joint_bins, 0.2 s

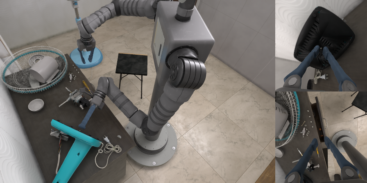R joints 63 45 -70 114 104 -118 -15, 498 -204 886, 14 -4 -99, -87 -48 -11, 26. L joints 12 9 -44 105 -4 -145 -109, 482 253 857, 46 83 -30, 24 -44 -86, 13. Camera 293 672 1675, -10 -61 -79, -99 8 7

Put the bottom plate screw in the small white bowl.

128 128 128 128 128 128 128 53 129 130 129 127 129 131 128 28
